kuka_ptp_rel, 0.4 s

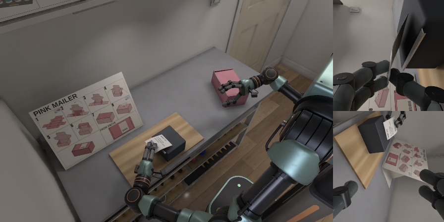R joints -19 4 125 68 -68 -57, 411 -48 182, 44 85 -29, 24 20 95, 79, tips 0 -49 145, 12 48 147, -12 48 147. L joints -2 41 67 134 -73 -108, 494 351 117, 53 -84 -9, -4 8 -100, 0, tips 0 7 145, 12 -5 146, -12 -7 146. Torso joints 775. Base. Camera 124 665 913, 44 -48 -76, -73 -68 0

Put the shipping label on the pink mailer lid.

R: PTP_REL {A1 0.07, A2 -0.01, A3 -0.06, A4 -0.02, A5 -0.03, A6 0.03}
L: PTP_REL {A1 6.01, A2 -3.41, A3 6.52, A4 -11.17, A5 0.14, A6 6.52}
L: GRIP(0.6)
